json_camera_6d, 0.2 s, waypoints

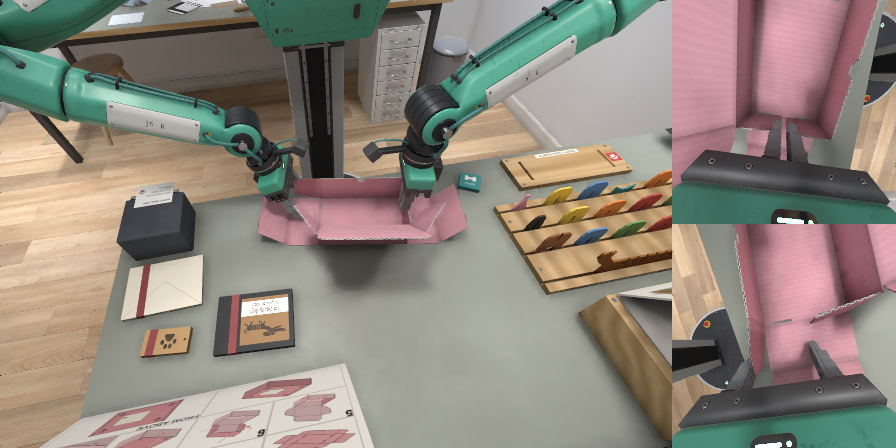R -84 -54 732, 42 55 72, -1 80 -60, 71. L 147 -49 672, -3 60 80, 2 -80 60, 9. Base. Camera 579, -2 -59 -80
{"right": {"position": [-0.084, -0.054, 0.732], "rotation": [0.906, -0.247, -0.343, -0.011, 0.799, -0.602], "gripper": 0.071}, "left": {"position": [0.147, -0.049, 0.672], "rotation": [-0.999, -0.033, -0.015, 0.018, -0.802, 0.596], "gripper": 0.009}, "base": [0.000, 0.000, 0.000]}

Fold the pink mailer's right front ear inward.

{"right": {"position": [-0.087, -0.033, 0.718], "rotation": [0.906, -0.246, -0.345, -0.011, 0.800, -0.600], "gripper": 0.045}, "left": {"position": [0.148, -0.042, 0.684], "rotation": [-0.999, -0.032, -0.017, 0.016, -0.807, 0.590], "gripper": 0.013}, "base": [0.000, 0.000, 0.000]}
